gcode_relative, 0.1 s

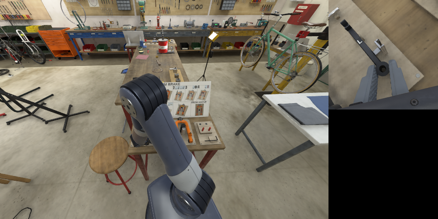R 429 77 49, 44 -38 -81, -66 -76 0, 20. Camera 18 129 726, 67 -22 -71, -31 -95 0

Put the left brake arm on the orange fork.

G91 G1 X0.1 Y-0.2 Z1.3 A0.0 B0.0 C0.0 S0.0
